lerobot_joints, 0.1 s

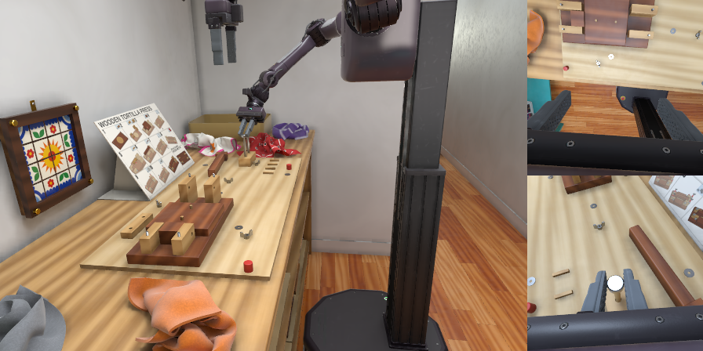R joints 83 65 -122 89 -16 35 -130, 507 -236 965, 20 74 -64, 97 -26 0, 21. L joints -13 135 27 115 -75 42 137, 413 306 1262, 0 0 -100, 0 -100 0, 110. Torso joints 862. Base. Camera 175 1186 1279, 17 -93 -32, -99 -17 -4
{"right_j1.pos": 83.4, "right_j2.pos": 64.9, "right_j3.pos": -121.6, "right_j4.pos": 89.0, "right_j5.pos": -16.2, "right_j6.pos": 34.6, "right_j7.pos": -129.9, "right_grip.pos": 19, "left_j1.pos": -13.4, "left_j2.pos": 134.9, "left_j3.pos": 27.0, "left_j4.pos": 115.2, "left_j5.pos": -74.8, "left_j6.pos": 41.7, "left_j7.pos": 137.4, "left_grip.pos": 100, "t1.pos": 862.1, "forward.pos": 0.0, "left.pos": 0.0, "turn_left.pos": 0.0}

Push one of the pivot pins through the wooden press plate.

{"right_j1.pos": 85.2, "right_j2.pos": 66.2, "right_j3.pos": -121.5, "right_j4.pos": 90.6, "right_j5.pos": -17.9, "right_j6.pos": 34.5, "right_j7.pos": -129.8, "right_grip.pos": 0, "left_j1.pos": -13.3, "left_j2.pos": 134.8, "left_j3.pos": 27.0, "left_j4.pos": 115.3, "left_j5.pos": -74.8, "left_j6.pos": 41.7, "left_j7.pos": 137.4, "left_grip.pos": 100, "t1.pos": 862.2, "forward.pos": 0.1, "left.pos": -0.1, "turn_left.pos": 0.0}
